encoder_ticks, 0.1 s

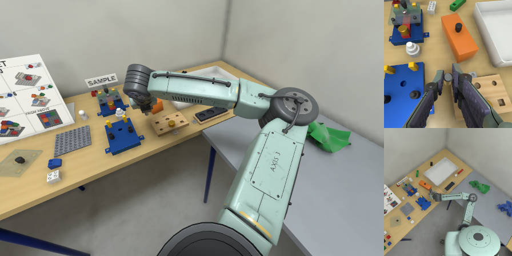R joints 24 103 -77 120 72 -75 -116, 670 343 109, 52 39 -76, 60 -80 0, 15. Torso joints 553. Base. Camera 235 22 485, 69 19 -70, 27 -96 0
2325,3220,1168,3415,2862,1198,732,15,553,0,0,2048

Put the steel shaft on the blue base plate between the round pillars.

2249,3229,1160,3406,2856,1191,761,8,552,0,0,2048
